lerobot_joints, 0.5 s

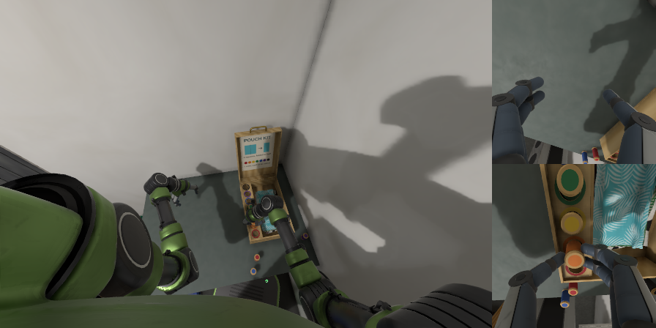R joints -31 -2 90 40 -84 94, 366 32 113, 0 0 -100, 41 -91 0, 21, tips 0 -20 144, 12 18 146, -12 17 146. L joints 41 -4 101 40 -91 99, 406 406 167, 0 0 -100, 73 -68 0, 89, tips 0 53 146, 12 -53 147, -12 -52 147. Torso joints 820. Base. Camera 103 17 1016, 56 12 -82, 22 -98 0
{"right_j1.pos": -31.0, "right_j2.pos": -1.9, "right_j3.pos": 90.0, "right_j4.pos": 39.7, "right_j5.pos": -84.2, "right_j6.pos": 94.0, "right_grip.pos": 16, "right_thumb_x.pos": 0.0, "right_thumb_y.pos": -19.8, "right_thumb_z.pos": 144.4, "right_index_x.pos": 11.5, "right_index_y.pos": 18.3, "right_index_z.pos": 146.0, "right_middle_x.pos": -11.5, "right_middle_y.pos": 17.4, "right_middle_z.pos": 146.5, "left_j1.pos": 40.6, "left_j2.pos": -3.6, "left_j3.pos": 100.8, "left_j4.pos": 39.9, "left_j5.pos": -91.4, "left_j6.pos": 99.4, "left_grip.pos": 70, "left_thumb_x.pos": 0.0, "left_thumb_y.pos": 53.4, "left_thumb_z.pos": 145.8, "left_index_x.pos": 11.5, "left_index_y.pos": -52.6, "left_index_z.pos": 146.7, "left_middle_x.pos": -11.5, "left_middle_y.pos": -52.3, "left_middle_z.pos": 146.9, "t1.pos": 820.3, "forward.pos": 0.0, "left.pos": 0.0, "turn_left.pos": 0.0}

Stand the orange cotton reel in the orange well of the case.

{"right_j1.pos": -31.0, "right_j2.pos": -1.7, "right_j3.pos": 87.8, "right_j4.pos": 39.9, "right_j5.pos": -82.6, "right_j6.pos": 92.7, "right_grip.pos": 5, "right_thumb_x.pos": 0.0, "right_thumb_y.pos": -10.5, "right_thumb_z.pos": 141.3, "right_index_x.pos": 11.5, "right_index_y.pos": 12.0, "right_index_z.pos": 143.6, "right_middle_x.pos": -11.5, "right_middle_y.pos": 9.4, "right_middle_z.pos": 144.1, "left_j1.pos": 40.6, "left_j2.pos": -3.6, "left_j3.pos": 100.8, "left_j4.pos": 39.9, "left_j5.pos": -91.5, "left_j6.pos": 99.4, "left_grip.pos": 71, "left_thumb_x.pos": 0.0, "left_thumb_y.pos": 53.7, "left_thumb_z.pos": 145.8, "left_index_x.pos": 11.5, "left_index_y.pos": -53.0, "left_index_z.pos": 146.7, "left_middle_x.pos": -11.5, "left_middle_y.pos": -52.7, "left_middle_z.pos": 146.9, "t1.pos": 820.3, "forward.pos": 0.0, "left.pos": 0.0, "turn_left.pos": 0.0}
